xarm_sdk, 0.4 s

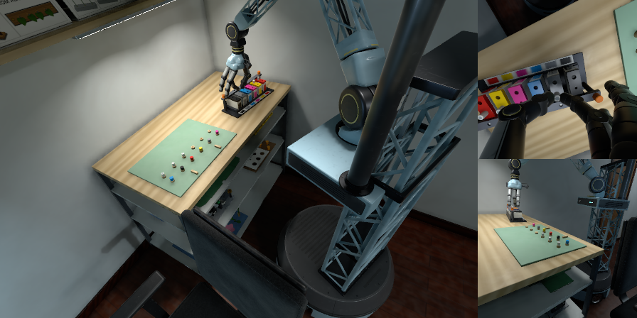R 762 -15 952, 1 7 -100, 11 99 7, 7, tips 0 -17 175, 30 95 176, 0 13 178, -30 95 176. Base. Camera -237 684 1606, 60 -38 -70, -61 -79 -9
arm.set_servo_cartesian([761.6, -14.7, 951.8, 176.2, 0.0, 173.9])
arm.set_gripper_position(39)
arm.move_thumb(0.0, -16.9, 175.4)
arm.move_index(30.3, 94.9, 176.0)
arm.move_middle(0.0, 13.4, 178.0)
arm.move_ring(-30.3, 95.1, 176.0)
base.move(0.0, 0.0, 0.0)

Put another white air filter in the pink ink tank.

arm.set_servo_cartesian([786.1, -91.0, 948.0, 176.4, 0.1, 173.8])
arm.set_gripper_position(0)
arm.move_thumb(0.0, -6.9, 171.3)
arm.move_index(30.3, 95.0, 175.9)
arm.move_middle(0.0, -4.3, 170.4)
arm.move_ring(-30.3, 94.8, 176.1)
